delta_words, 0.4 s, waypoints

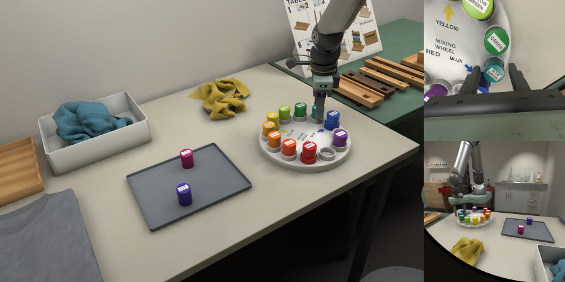R 268 540 848, 0 100 1, 20 -1 98, 50. Base. Camera 1361, -5 60 80, 100 9 0

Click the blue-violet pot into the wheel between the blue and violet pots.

R left 11 up 32 near 8 tipnear 1 ccw 1 B500500500
